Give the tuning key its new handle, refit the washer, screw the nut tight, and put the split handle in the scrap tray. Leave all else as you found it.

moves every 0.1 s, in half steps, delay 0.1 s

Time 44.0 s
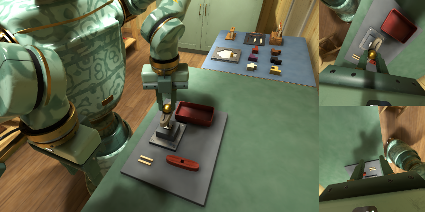C542 R460585296500600500408500540044e392552285 L499596351500600500599500516023e516518418

L499498503500378500500e495494498
L500498500498376501500e499500498
L500498500498384501500e502500504
L499492503499426503500e504502503
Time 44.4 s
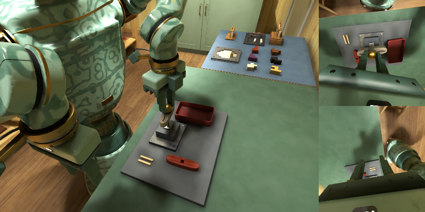C542 R460585296500600500408500540044e392552285 L499596351500600500550500587023e516518418

L499486503500470500500e502498504
L499480503500492500500
L498474501
hold
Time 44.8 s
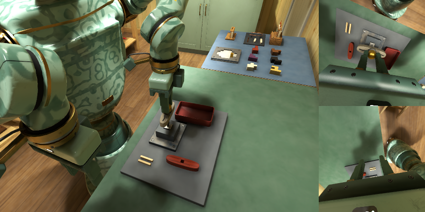C542 R460585296500600500408500540044e392552285 L499593351500600500529500596023e516517418

hold
hold
hold
R499498503500500500497 L508472512
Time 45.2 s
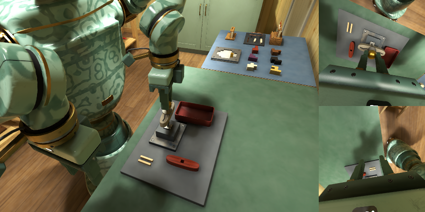C542 R460585296500600500408500540044e392552285 L499592351500600500529500596023e516517418

R503498505500500500497 L519450526
R516500524 L541458554
R530502545 L562484579
R548504568 L574496591
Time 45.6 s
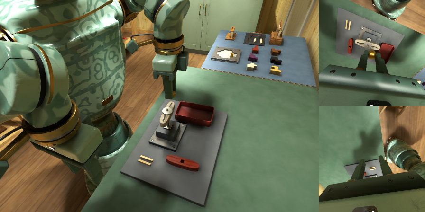C542 R462586299500600501408500540041e396552285 L505585358500600500529500596023e520513430

R559504582 L575498593
R562504588 L574498591
R561504586e582498523 L574500591
R561506586e583496529 L573500593
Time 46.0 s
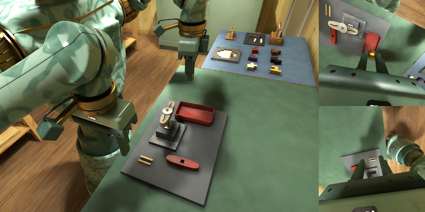C542 R474587316500600500408500540041e413553289 L521585377500600499529501596023e528515451

R559504587 L573500593
R560504589 L574498591
R562506588 L574500591
R561508586 L573500593
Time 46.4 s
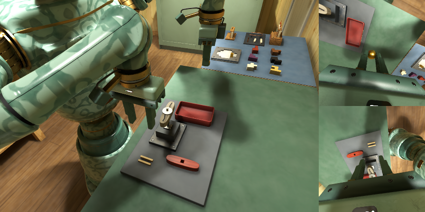C542 R487588334500600500408500540041e431553298 L536585396499600499529501596023e530521471

R557510582 L570500591e501542577
R544518563 L560498575
R528526540 L546500555
R512518516 L523498529
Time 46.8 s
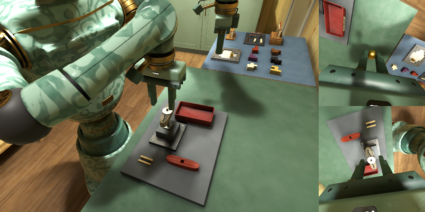C542 R498591349499600500408500540041e443555307 L550585413499600499530501596023e530528484

L507498510
hold
hold
R500512500
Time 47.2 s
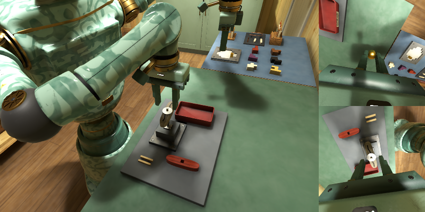C542 R499593351500600500408500540041e444556308 L552585416500600500530500596023e530528485

R499524498
R499526498
R499520498
hold
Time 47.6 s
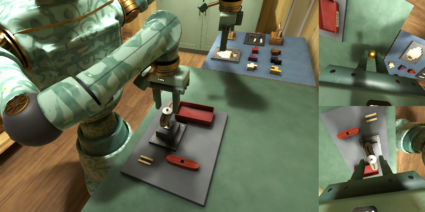C542 R499597350500600500408500540041e443559308 L552585415500600500529500596023e530528485

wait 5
R498498501
hold
hold
R498500501500500500460
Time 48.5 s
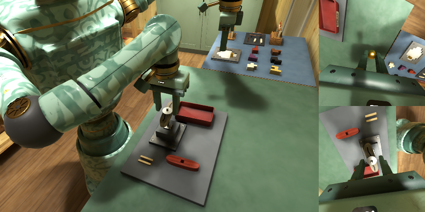C542 R499598350500600500408500540041e443559307 L552585415500600500530500596023e530528485

hold
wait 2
R500496500
R500482500
R496466495
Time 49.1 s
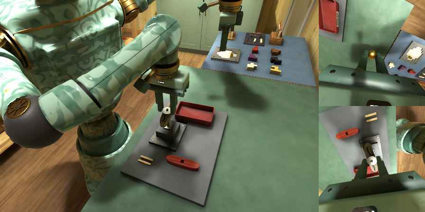C542 R499598350500600500408500540028e443559308 L552585415500600500529500596023e530528485

R479458475
R460462448
R445478427
R438500417
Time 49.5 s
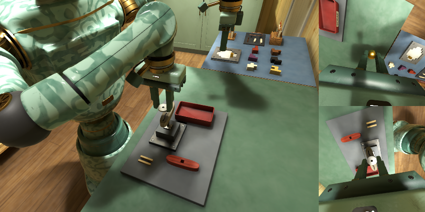C542 R494590343501600500408500540028e435554300 L552585416500600499530501596023e530528485

R443532423
R452560437
R469586459e456562481
R487600482
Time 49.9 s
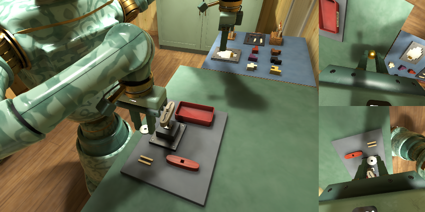C542 R483598328500600501408500540028e421562292 L552585415500600500529501596023e530528485

R496604495
R498594501
R498566501
R498540501
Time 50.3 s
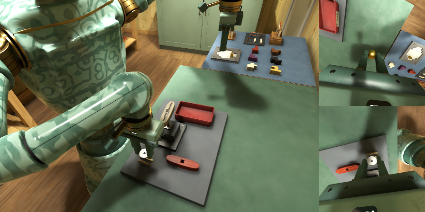C542 R482619327500600501408499540028e418574293 L552585415500600500529500596023e530528485

R498518501
hold
hold
R500500500500500500512
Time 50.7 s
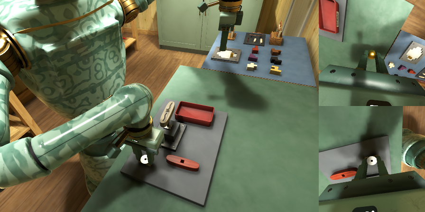C542 R482622327500600501408500540028e418575293 L552585415500600500530500596023e530528485

hold
hold
hold
R498484501
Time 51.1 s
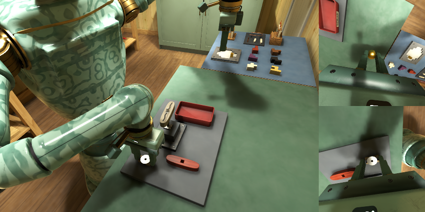C542 R482623327500600501408500540040e418575293 L552585415500600500529500596023e530528485

R498460501
R500432500
R500410500500498500500
R503400507500496500500
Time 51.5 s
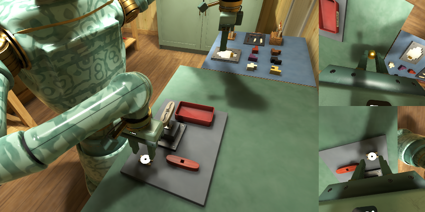C542 R482610326500600500408500540040e419567292 L552585415500600500529500596023e530528485

R510398515
R522414532500496500500
R537438555
R551464573
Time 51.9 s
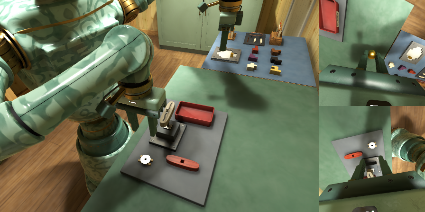C542 R487592333500600500407500537040e428556296 L552585415500600500529500596023e530528485

R558486583500498500500
R552514577500496500500
R541542558500496500500
R526554536
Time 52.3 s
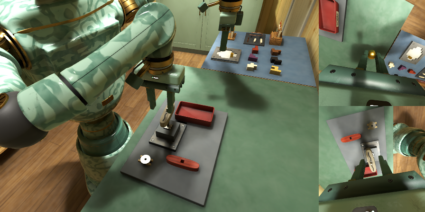C542 R498594348499600500406499535040e442556306 L552585416500600500529500596023e530528485

R510548515
R502530504501498497500
R499514498
hold
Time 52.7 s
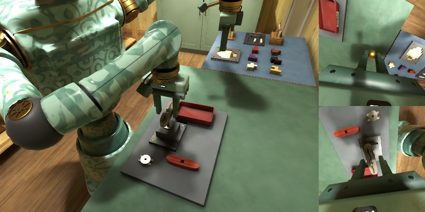C542 R499601350500600500406500534040e443561307 L552585415500600500530500596023e530528485

hold
R498498501
R498498501500500500460
hold
hold
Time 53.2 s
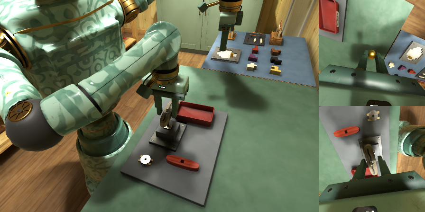C542 R499601350500600500406500534023e443561307 L552585415500600500529500596023e530528485

hold
R498492501
R498478501
R501456502500492500500
R501432502500476500500
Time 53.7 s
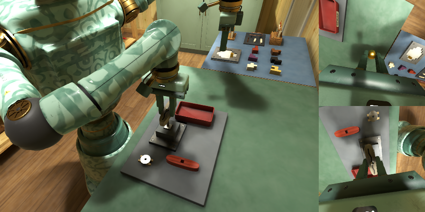C542 R499598350500600500406500534023e443558307 L552585415500600500529500596023e530528485

R511432513500456500500
R529458528500434500500e529458533
R546498540500420500500e539484545
R549536543500414500500
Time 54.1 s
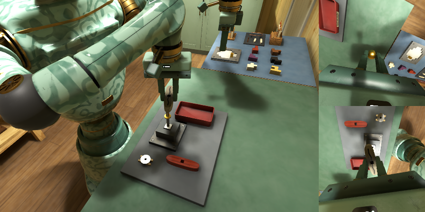C542 R503588354500600501400500497023e448549313 L552585415500600500529500596023e530528485

R548556541499414498500
R546562540501414497500
R547562542501414497500
R547564542499414498500
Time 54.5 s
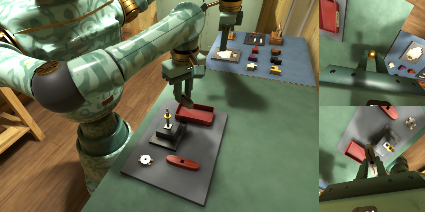C542 R514599363499600501421500438023e456552324 L552585415500600500530500596023e530528485

R542556537499424498500
R532544529501440497500
R520528519501462497500
R508514507501482497500
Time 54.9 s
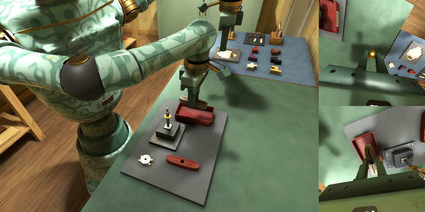C542 R522610370499600500461500408023e460555333 L552585416500600500530500596023e530528485

R501502502
hold
hold
R500528500500496500500
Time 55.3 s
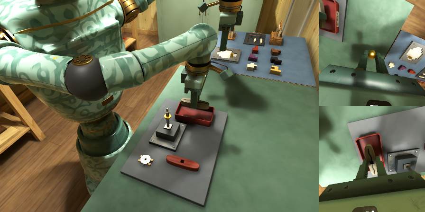C542 R523611370500600501465501406023e460555333 L552585415500600500530500596023e530528485

R501554497500494500500
R501558497
R501542497500498500500
R500522500
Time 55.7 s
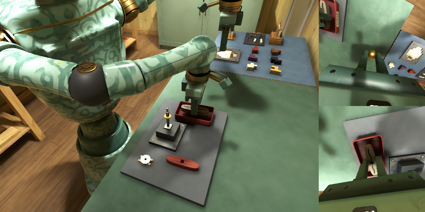C542 R523621370500600501467501405023e460562334 L552585415500600500529500596023e530528485

hold
hold
hold
R498500501500500500513
hold
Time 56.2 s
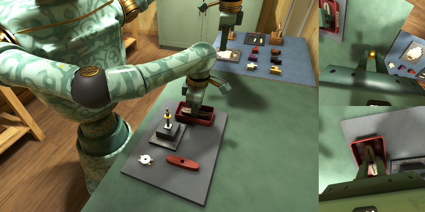C542 R523622370500600501468501405023e460562334 L552585415500600500529500596023e530528485

hold
hold
R497482499
R499452498
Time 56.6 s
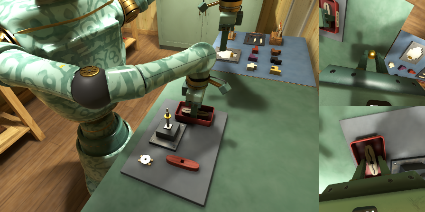C542 R523622370500600501468501405036e460562334 L552585415500600500529500596023e530528485

R496428487
R487418464e487456468
R478436435500502500500
R470476410
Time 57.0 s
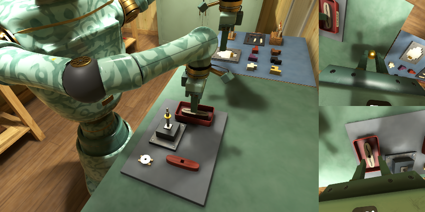C542 R521608365500600501468501405036e457553327 L552585416500600500530501596023e530528485

R466506397500502500500
R463518391
R462520392500502500500
R463522394
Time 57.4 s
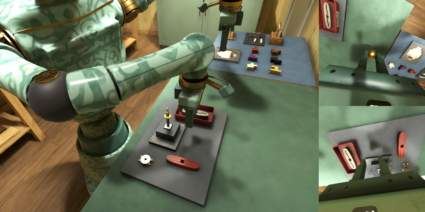C542 R515609343500600501466501406036e447554311 L552585415500600500530501596023e530528485

R468520405498502501500
R475516424
R484508452500502500500
R492502479
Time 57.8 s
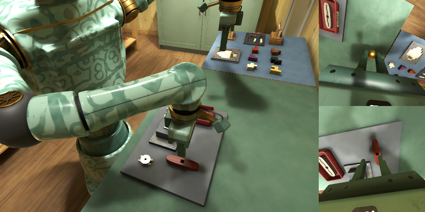C542 R508613325500600500465501406036e439555303 L552585415500600500529500596023e530528485

hold
R498500501498500501500
hold
R501512502
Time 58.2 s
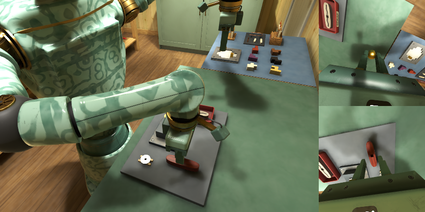C542 R508613323500600500465500406036e438555303 L552585415500600500529500596023e530528485

R501538502
R500552500
R500546500
R500530500
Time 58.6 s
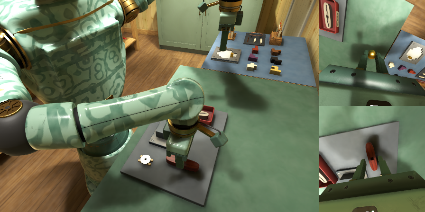C542 R508621323500600500465500406036e439560304 L552585415500600500530500596023e530528485

hold
hold
R498498501
hold
R498498501500500500464
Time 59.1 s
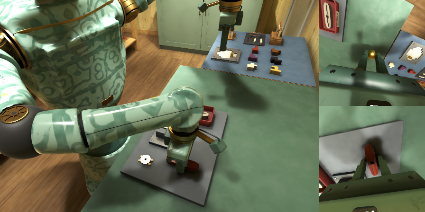C542 R508624323500600500465500406036e439562304 L552585415500600500529500596023e530528485

hold
hold
hold
R500484500500508500500
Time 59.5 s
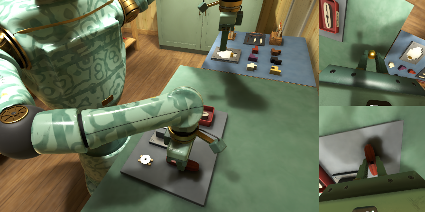C542 R508624323500600500465500406023e439561304 L552585415500600500529500596023e530528485

R500456500500520500500
R499428503500540500500e499472498
R496410506500566500500
R493404514500584500500
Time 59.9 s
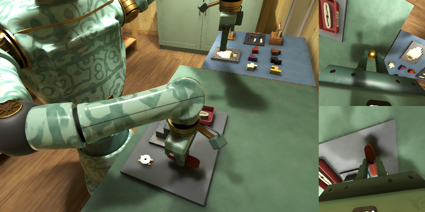C542 R508616323500600500451500413023e439558303 L552585415500600500529500596023e530528485

R491406527501590502500
R484416545501590502500
R478430566500590500500
R472448580500590500500
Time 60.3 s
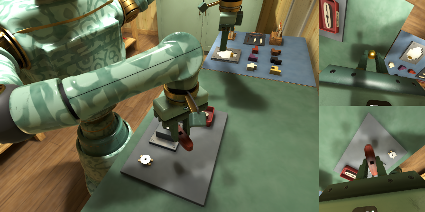C542 R506594330500600500406500467023e439549304 L552585415500600500529500596023e530528485

R469466588501590502500
R472486580503580501500
R479508559503564501500e518534514
R488516535501542502500
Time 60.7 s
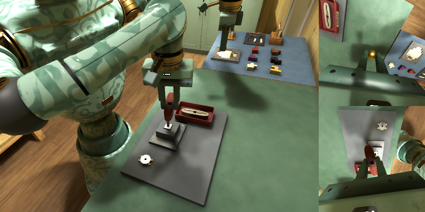C542 R500588347501600500404501527023e443552307 L552585416500600500529500596023e530528485

R494510516500520500500
hold
hold
hold
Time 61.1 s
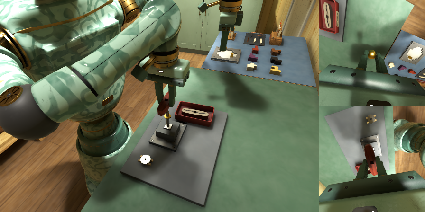C542 R499590350500600500409500540023e443554308 L552585415500600500530500596023e530528485

R500512500
R500524500
R500528500
R499524498
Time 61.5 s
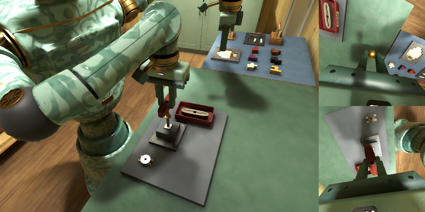C542 R499594350500600500408500540023e443557308 L552585415500600500529500596023e530528485

R498524501
R498524501
R498524501
R499522498
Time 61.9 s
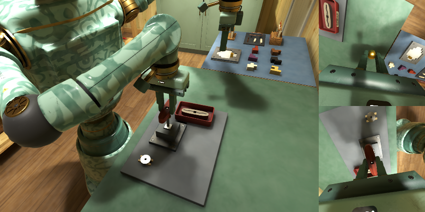C542 R499599350500600500408500540023e443560307 L552585415500600500529500596023e530528485

R500514500
hold
R498498501
hold
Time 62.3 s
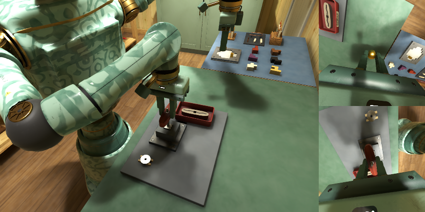C542 R499602350500600500408500540023e443561307 L552585416500600500529500596023e530528485

R498498501500500500519
hold
hold
hold
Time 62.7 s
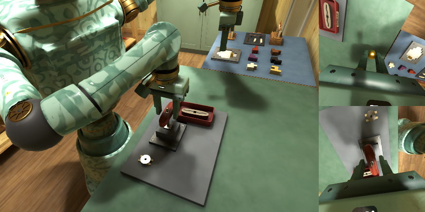C542 R499602350500600500408500540042e443561307 L552585415500600500529500596023e530528485

R500494500
R500472500
R496448495
R478444473
